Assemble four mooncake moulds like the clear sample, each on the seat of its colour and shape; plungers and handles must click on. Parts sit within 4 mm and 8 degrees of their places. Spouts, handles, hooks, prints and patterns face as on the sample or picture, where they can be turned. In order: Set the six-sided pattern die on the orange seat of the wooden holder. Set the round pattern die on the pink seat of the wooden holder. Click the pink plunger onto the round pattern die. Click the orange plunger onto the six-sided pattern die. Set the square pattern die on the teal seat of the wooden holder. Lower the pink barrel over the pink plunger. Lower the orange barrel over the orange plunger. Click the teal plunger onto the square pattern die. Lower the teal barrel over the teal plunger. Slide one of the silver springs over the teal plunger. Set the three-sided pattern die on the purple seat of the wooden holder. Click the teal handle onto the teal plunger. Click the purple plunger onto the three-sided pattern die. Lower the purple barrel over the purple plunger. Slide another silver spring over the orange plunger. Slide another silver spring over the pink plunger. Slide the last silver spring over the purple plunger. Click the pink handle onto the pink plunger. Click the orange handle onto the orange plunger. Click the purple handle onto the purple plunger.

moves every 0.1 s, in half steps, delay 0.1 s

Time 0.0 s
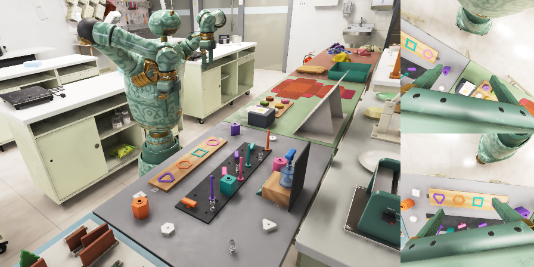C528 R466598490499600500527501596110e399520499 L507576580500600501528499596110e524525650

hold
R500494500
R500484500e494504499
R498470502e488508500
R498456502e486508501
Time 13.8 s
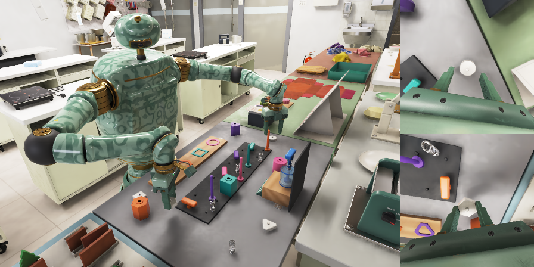C528 R471641405500600499480499402039e403577386 L580648523499600501598500518060e544589585

R507486606502494500500e556482504
R509490606502494500500
R509494606502494500500
R507498606500494500500
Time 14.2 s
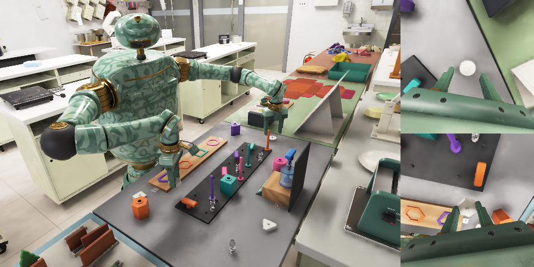C528 R473638426500600498484498401039e414574386 L580648523499600501598500518060e544589585

R507500606500494500500
R509502606502494500500
R509506606502496500500
R506514603502496500500
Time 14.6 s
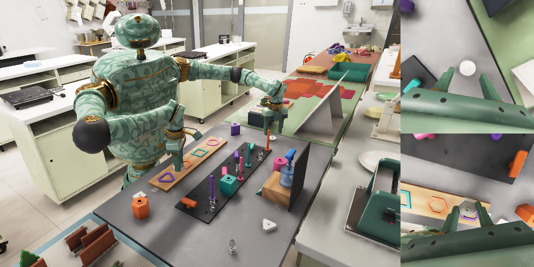C528 R475638448500600498488498401039e433572392 L580648523499600502598500518060e544589585

R505524597502494500500
R505528574
R502528544
R502522520
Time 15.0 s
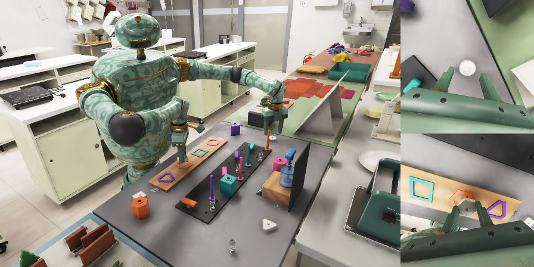C528 R477643467500600498492498400039e450575402 L581648523499600501598500518060e544589585

hold
hold
R498498500
hold
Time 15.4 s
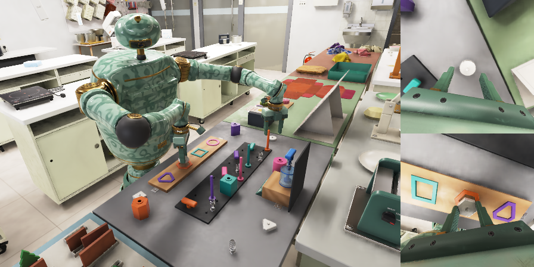C528 R477645470501600499492499400039e452577404 L580648523499600501598500518060e544589585

R500506500 L498506502
R500516498 L498518502
R500520498498500500500 L498526502
R498518498 L498528502500498500500
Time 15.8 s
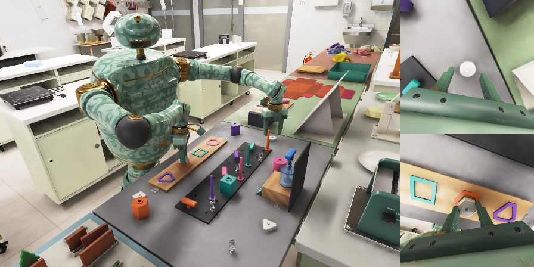C528 R477647470501600499492499400039e452578404 L580650524499600501598500518060e544589585

R500512500 L498522502
R500510500 L498512500
L500506498
R498502500 L500502500
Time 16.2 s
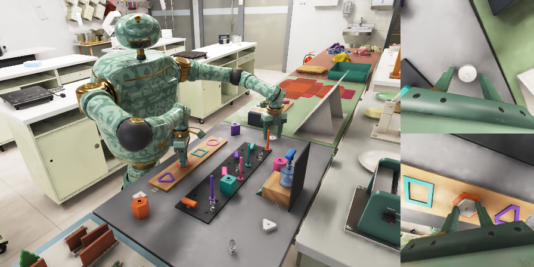C528 R477650470500600498492498400039e452581404 L580655524499600501598500519060e544591585

hold
hold
hold
R498502500500500500514 L498498500500500500476
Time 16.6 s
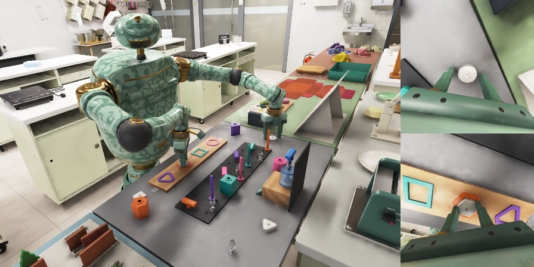C528 R477650470501600498492498400039e452581404 L580655524499600501598500519060e544592585

hold
hold
L500498500
R500490500 L500490500
R500474500 L498478500
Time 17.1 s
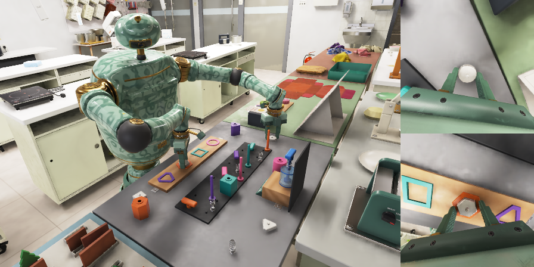C528 R477651470501600498492498400053e452581404 L580655524499600501598500519041e544592585

R513452494500498500475 L484468499500504500500
R534434484500496500500 L459464497500510500500
R558428473500494500500 L432464494500518500500
R573432466500492500500 L411468490500526500500
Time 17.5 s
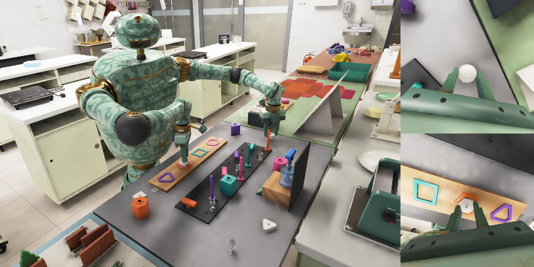C528 R480642468501600498493498400028e452574404 L577649523500600501599500516041e544589587

R582440461500490500500 L399474490500532502500
R586450458500490500500 L395478491500536502500
R590456457500490500500 L395482491500536502500
R592460457500490500500 L392484489500536502500
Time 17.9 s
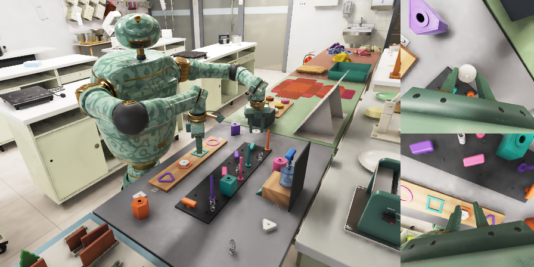C528 R496629460500600499499499400028e452567404 L558643521500600501600500495041e542587592

R593466455500490498500 L392488489502538502500
R595472454500490498500 L394490489500538502500
R593484455500490498500 L394496489500536502500
R590496457498492498500 L392500489500534502500
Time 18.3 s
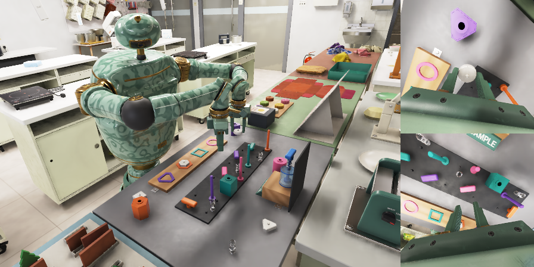C528 R516622451499600499507499400028e458567409 L536641519500600501595500468041e543586590

R573510465498494498500 L394506489500534500500e510522454
R545520478 L401514489500532500500
R521520490 L419522492500524502500
R506512497 L453526496500512502500
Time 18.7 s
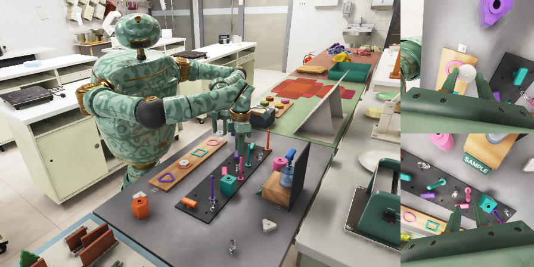C528 R531623444499600499511499401028e465570417 L515642517501600501585500447041e545590581

L477522498
hold
hold
hold
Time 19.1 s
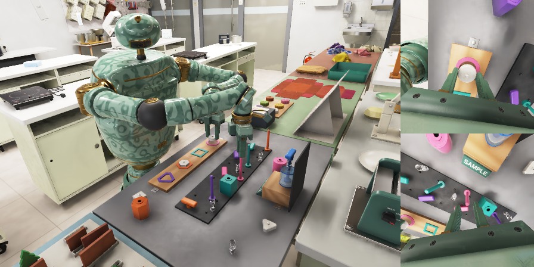C528 R532624443500600498511498401028e465571417 L508646516500600501582501442041e545594578

R500522500 L500510500
R500548500 L500520500500502500500
R500564500 L500520500
R500564500 L500514500
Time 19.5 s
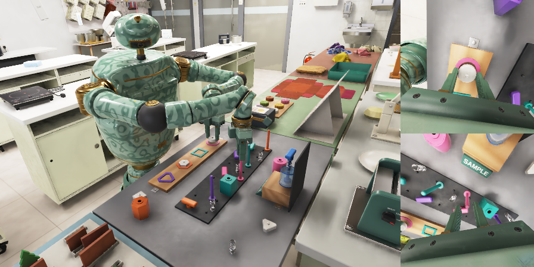C528 R532629443500600498511498401028e465575417 L508648516500600501581501442041e544596578

R498550500 L498510502
R498534502 L498508502
hold
hold
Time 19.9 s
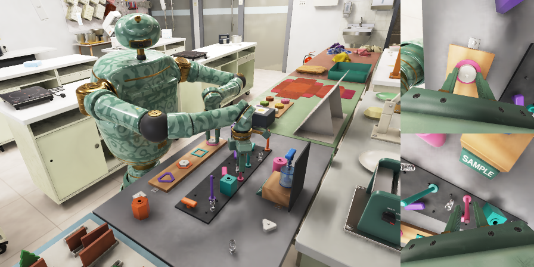C528 R532640443500600498511498401028e465581418 L508651516500600501581501442041e544597579

R498500500
hold
hold
R500498500
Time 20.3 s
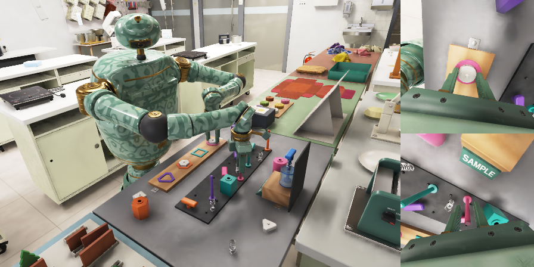C528 R532641443500600498511498401028e465582418 L508651516500600501581501442041e544597579

L500502500
hold
hold
L500500500
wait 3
R498498500500500500472 L498500500500500500514
hold
R500500500
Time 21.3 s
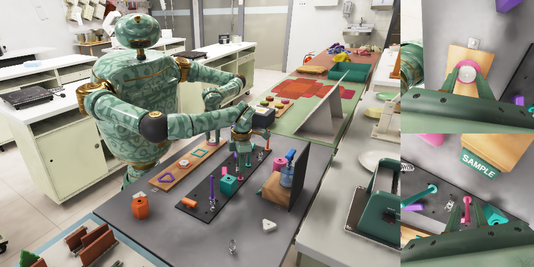C528 R532641443500600498511498401026e465582418 L508651516500600501581501442054e544597579

R500500500 L500498500
hold
L500486500
L502470500500500500473
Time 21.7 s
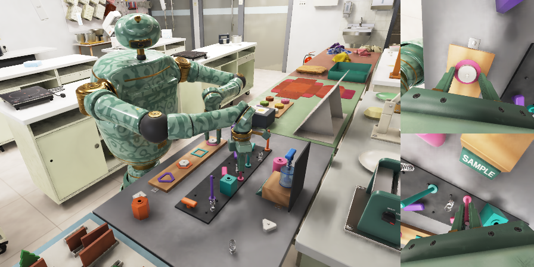C528 R532641443500600498511498401009e465582418 L508651516500600501581501442055e544597579

L521448494500504500500
L546430486500510500500
R498488500 L571428477500514500500
R498470500 L586436472500518500500
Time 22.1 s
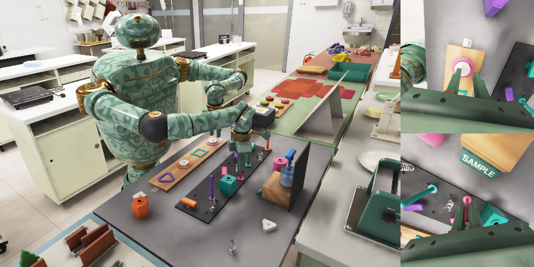C528 R532641443500600498511498401009e465582418 L513641515500600501579501439028e546590578

R499448504 L592446471500522500500
R497432509 L594452471500524498500
R490434532 L596458468500524498500
R479444563 L600462468500524498500e506496475
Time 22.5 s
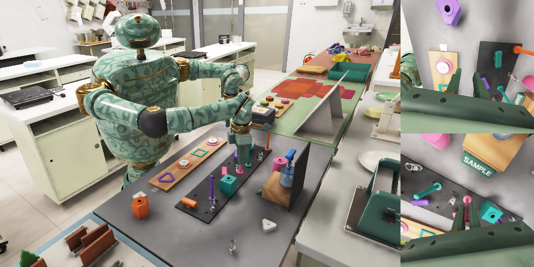C528 R532631444500600498511498401009e465576417 L532630509499600501569501428028e547583578

R471460587 L602470467500522498500e504502467
R466470595 L602476469500522498500e505504460
R465480598 L600486470500520498500
R465490598 L596500470500518498500
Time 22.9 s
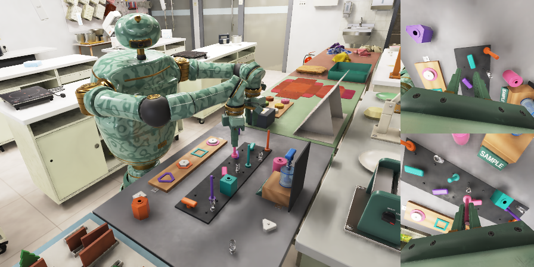C528 R527622460501600498511498401009e467569420 L553623502499600501556502417028e548582572

R465494600 L573514477499512496500
R465498602 L542524486499506496500
R465500600 L515518495
R464504602 L504508499
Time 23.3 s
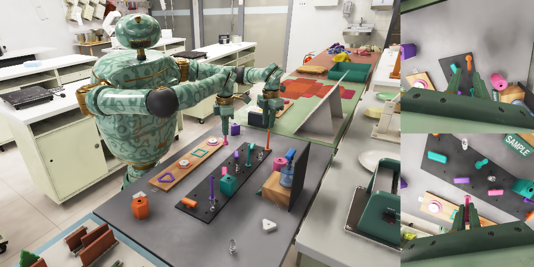C528 R520621480500600498511498401009e471565428 L568625497499600501548502412028e548585564

R465510600e523490559 L500502500
R467516597e522494563
R468524593
R471530585
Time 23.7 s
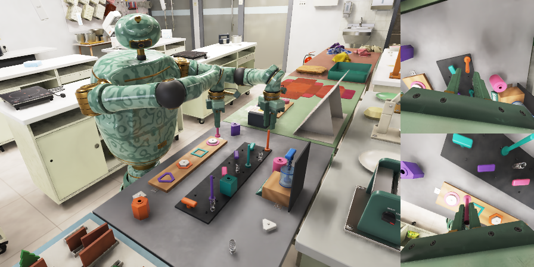C528 R513623501500600498511498401009e476563440 L569626497500600501548501412028e548586564

R478534561
R488530533
R494518511502498500500
hold
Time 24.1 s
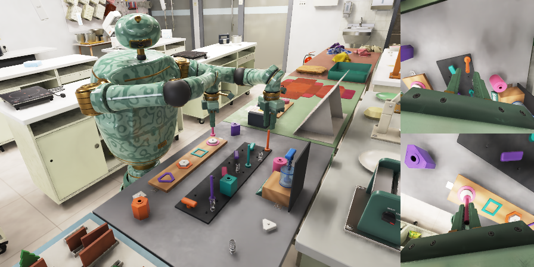C528 R509630514500600498511498401009e479567450 L569626497500600501548501412028e548586564

hold
hold
R498510500 L498518500
R498522500 L498538500
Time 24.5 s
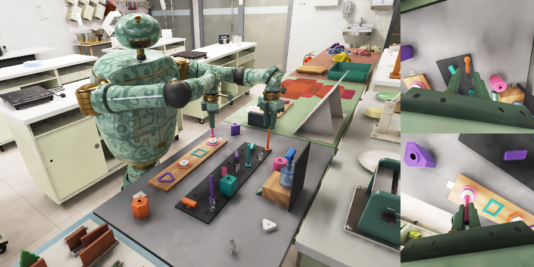C528 R508631514501600498512498401009e479568450 L569626497500600501548501412028e548586564

R498526500 L500552500
R500520500 L500552500500502500500
R500520500 L498548500
R498524500 L498538500500500500500
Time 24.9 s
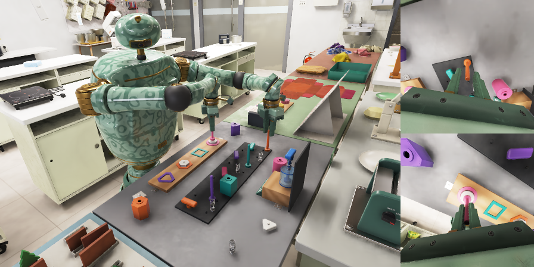C528 R508635514501600498512498401009e479571450 L569636497500600501548501412028e547592564

R498526500 L500528500
R498534500 L502516500
R500536500 L502508500
R500534500
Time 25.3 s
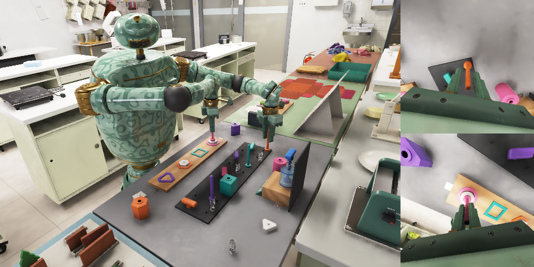C528 R508636514501600498512498401009e479571450 L568642497500600501548501412028e546596564

R500520500
R498504500 L502500502
R498502500
hold
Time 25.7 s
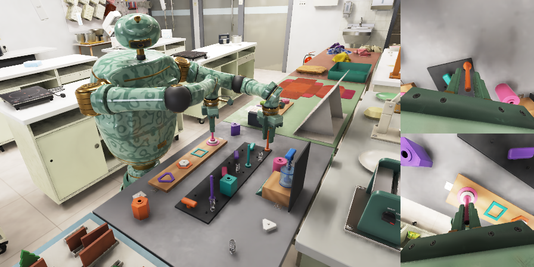C528 R508636514501600498512498401009e479571450 L569643497500600501548501412028e546596564

hold
hold
R500500500
hold
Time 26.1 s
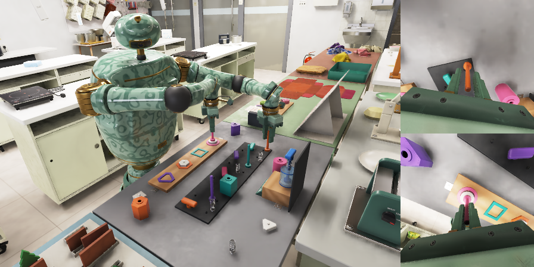C528 R508636514501600498512498401009e479571450 L569642497500600501548501412028e546596564

hold
hold
R498500500500500500514 L498500500500500500472
hold
hold
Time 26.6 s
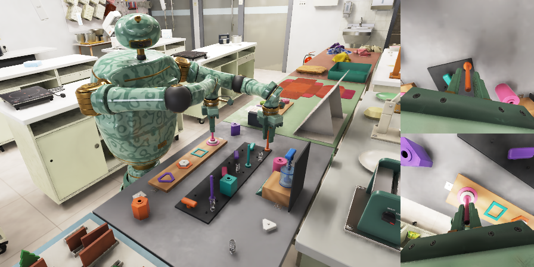C528 R508636514500600498512498401023e479571450 L569642497500600501548501412011e546596564

R500498500 L500498500
hold
R500486500 L500490500
R498470500 L498482498
R498444500 L489468498
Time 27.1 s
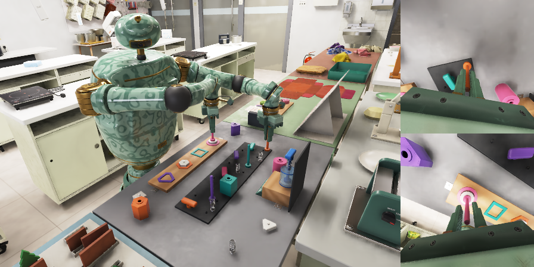C528 R508635514500600498512498401023e479571450 L569642497500600501548501412009e546596564

R498422500 L475458494500502500500
R490422490 L455456490500508500500
R480440477500502500532 L438462485500514500500
R463466452500508502500 L427470481502516500500
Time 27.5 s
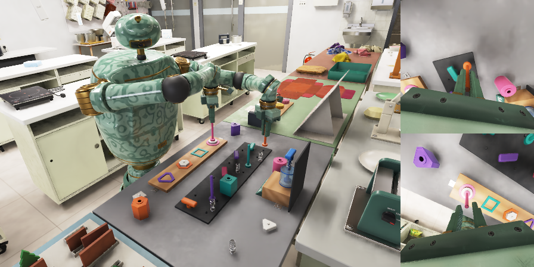C528 R508622513501600498512498401023e478562448 L564634495500600501546501411009e547591564

R448484428499516504500 L423474477502518502500
R438498416499522504500 L421480478500520502500
R433506412499524504500 L419482478500520502500
R432512415499524506500 L419486478500520502500
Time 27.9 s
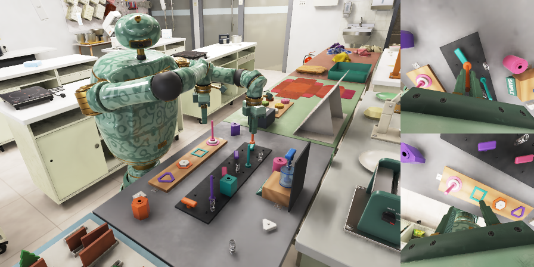C528 R498617500499600499502499400055e472556434 L549629491500600501534501406009e548587561

R433516412499524506500 L419488478500522502500
R433520412501526506500 L419490478500522500500
R433520412501526506500 L419490478500522500500e496498458
R432524415501526508500 L419492478500522500500
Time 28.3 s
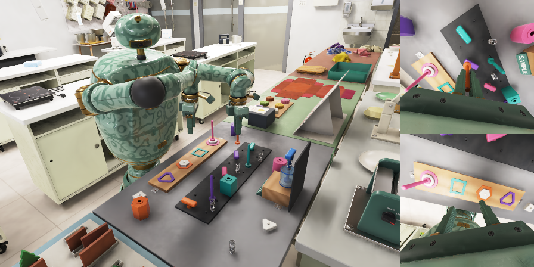C528 R485620483497600500485499401055e461555416 L532626486500600501519501402009e548585555

R434526414499528506500 L419494478500522502500
R436526414499528506500 L419496478500522502500
R434528414501528506500 L417496478500522500500
R434530416501526506500 L419498478500520500500
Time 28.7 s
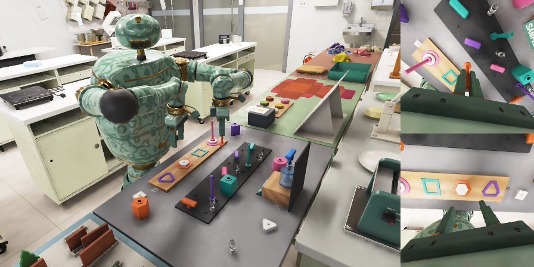C528 R471625465493600502466499406055e444558400 L515625482500600501503501400009e546584545

R434532416501526506500 L419500478500520500500e479504441
R436534418501526506500 L419504478500520502500
R437536420501526506500 L421506478500520502500
R437538420501524504500 L421508480498520500500
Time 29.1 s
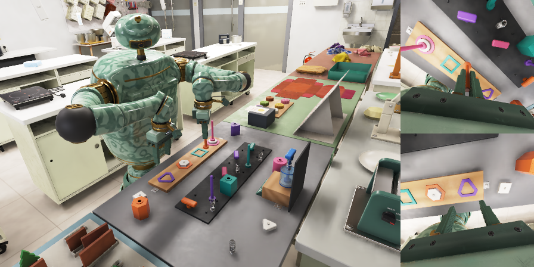C528 R458631448490599506449500414055e420564388 L498625477501600501488501401009e542584532

R439540420501524504500 L421510480498518500500
R442544425501522504500 L430518482500516500500
R447548430501520504500 L440522484500514500500e466526457
R461544450500514502500 L462522491
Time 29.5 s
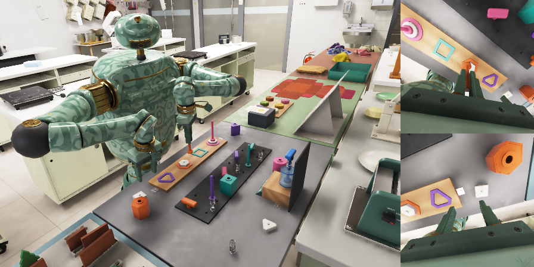C528 R445639432489599509435500424055e393572386 L482627472501600501475501403009e535585520

R476536470 L479520496
R490520488 L494512499
R497508496
hold
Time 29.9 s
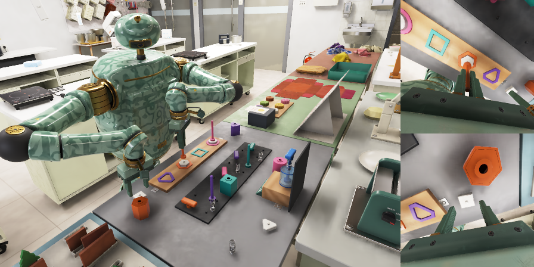C528 R439647425489599510430500428055e382575388 L477632471501600501472501404009e531589516

hold
hold
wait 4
R500506500 L500512502
R500514502 L500522502
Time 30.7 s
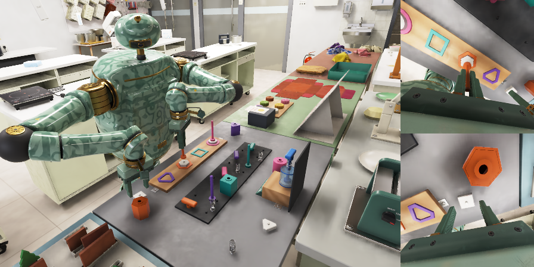C528 R439647424489599510430500428055e382576388 L477632471501600500472501404009e531589516

R500520502 L500524502
R500520500 L500522502
R500518500 L500522500
R498514502 L500524502
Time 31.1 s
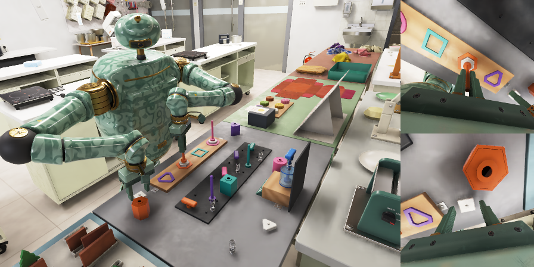C528 R439651425489599510430499428055e383577388 L477637471501600501472501404009e531593517

R500510500500500500500 L500526500
R500506500 L500532502
R502504498 L500534500
L500532502
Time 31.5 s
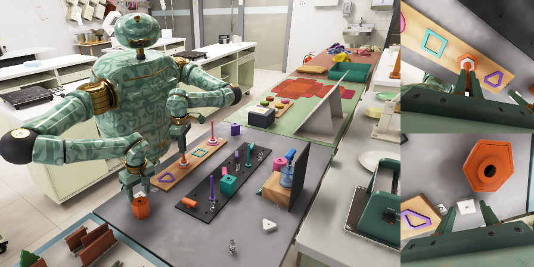C528 R439653425489599510430499428055e384578388 L477637471501600500472500404009e531594517

L500518502
L500504502e500510502
L500500502
L500500502500500500500
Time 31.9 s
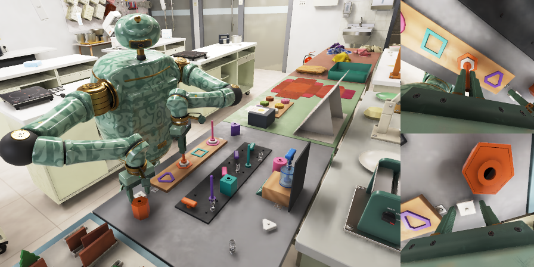C528 R439654424489599510430500428055e384578388 L477637471500600501472501404009e531594517

hold
hold
R500500502500500500476 L498500500500500500514
hold
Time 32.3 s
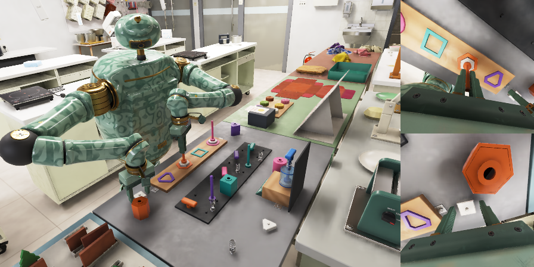C528 R439653424489599510430500428054e384578388 L477637471500600500472500404010e531595518

hold
hold
R498496500 L500498502
R498482500500500500495 L500486502
R500462502 L506472499500500500540
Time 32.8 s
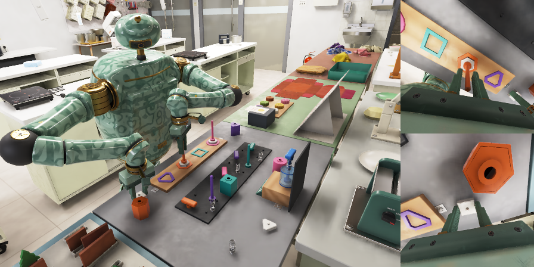C528 R439653425489599510430500428036e384578388 L477637471500600500472500404023e531595518

R508432511 L530466495500500500540
R516410523e519458494 L557468492500500498540
R529406537500498502500e545452490 L583470489499498496512
R538410552500496502500e574448491 L599474488499496496500
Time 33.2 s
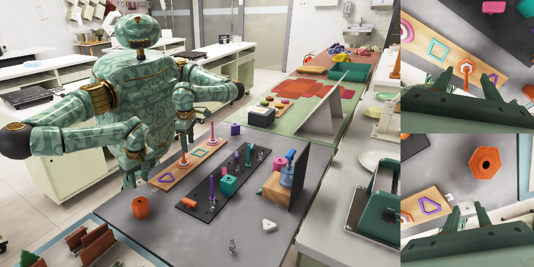C528 R442638428489599510430500429036e384573388 L485630470501600500472501404068e534589519

R546422563500494502500 L605480487499496496500
R554430572500494500500 L609484484499496494500
R559444577502494500500 L607486485499496492500e514502530
R562452584502494500500 L609488484499496492500e511508525
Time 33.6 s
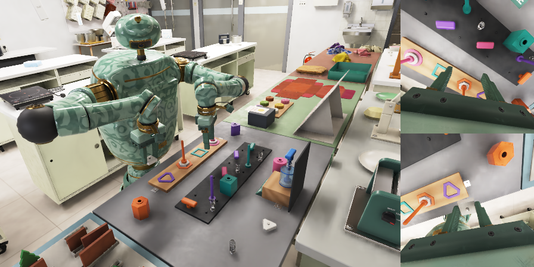C528 R452622440488599509433499426036e402562386 L507626467504600500475501403067e539587527

R566462586502494500500 L607492487499496494500e507510519
R567472588502494500500 L609496486499496494500
R567482590502494500500 L607498485497496492500
R567492592 L607500485497496492500
